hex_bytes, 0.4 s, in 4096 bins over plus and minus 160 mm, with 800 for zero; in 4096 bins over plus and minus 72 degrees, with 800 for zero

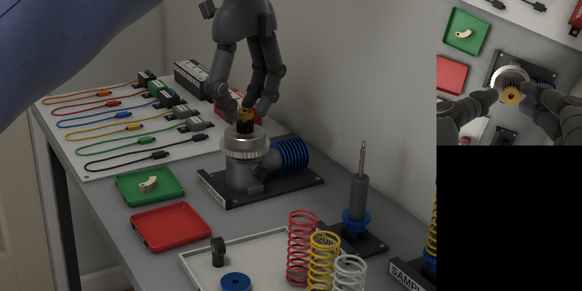R 36 381 905, 0 100 1, 72 -1 70, 30, tips 0 -27 177, 15 25 178, -15 26 178. Camera 529, 0 45 90, 100 1 0

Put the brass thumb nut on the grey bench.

80580A8007F97F87F2E1B80085E8008007A58018007C1801
